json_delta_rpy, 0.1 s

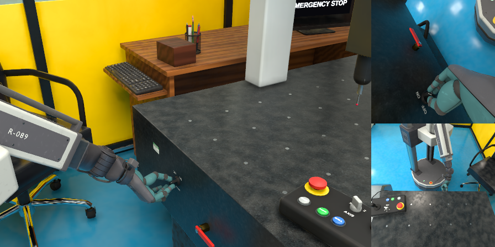R 504 -301 583, 78 -61 -15, -37 -26 -89, 8, tips 10 35 121, 22 55 121, 5 61 123, -12 58 120, -28 59 108. Camera -359 -594 1250, 86 24 -45, 26 -96 -1

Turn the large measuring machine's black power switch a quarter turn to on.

{"arm": {"position": {"x": -4.1, "y": 2.8, "z": 1.6}, "rotation": {"roll": -1.1, "pitch": 0.5, "yaw": -0.1}, "grip": 0.11, "thumb": {"thumb_x": 0.3, "thumb_y": -3.2, "thumb_z": -0.5}, "index": {"index_x": 0.1, "index_y": 3.0, "index_z": 1.0}, "middle": {"middle_x": 0.0, "middle_y": 1.1, "middle_z": 0.0}, "ring": {"ring_x": 0.0, "ring_y": 2.8, "ring_z": 0.0}, "little": {"little_x": 0.1, "little_y": 2.8, "little_z": 0.1}}}
